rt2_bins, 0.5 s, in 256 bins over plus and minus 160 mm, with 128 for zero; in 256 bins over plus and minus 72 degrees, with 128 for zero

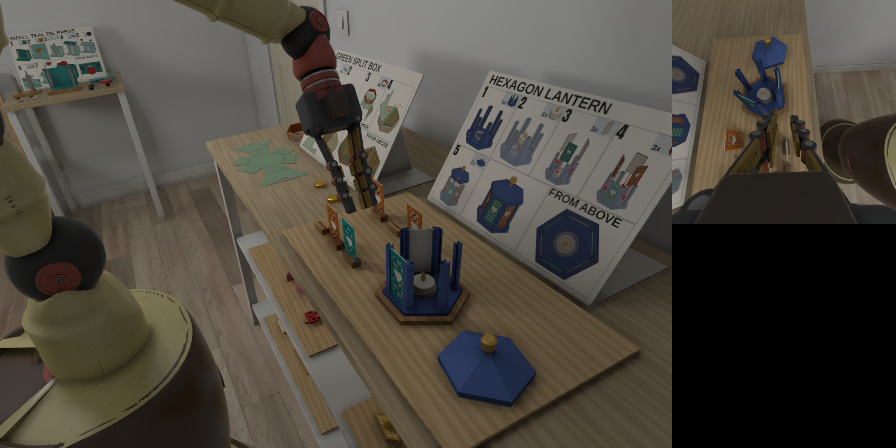R 467 -159 160, -5 -54 -84, -99 11 -1, 20. Camera 131 -685 496, 42 75 -52, 85 -53 -8

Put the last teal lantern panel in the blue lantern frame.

0 128 149 109 128 128 129 216
